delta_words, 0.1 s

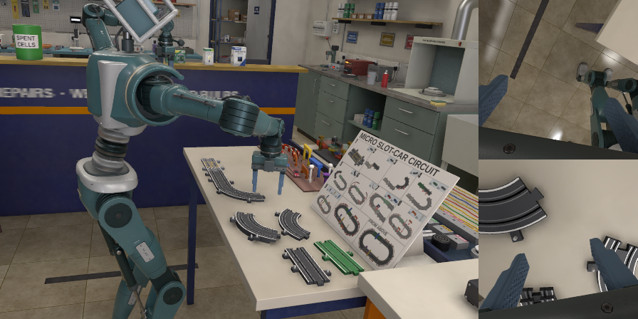R 124 525 1248, 0 100 1, 99 0 -12, 71. L -318 261 1908, 0 100 0, 50 0 -86, 110. Base. Camera 581, 2 33 95, 100 -6 0

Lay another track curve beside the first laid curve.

R right 31 down 1 near 23 cw 10 L right 0 B500500500
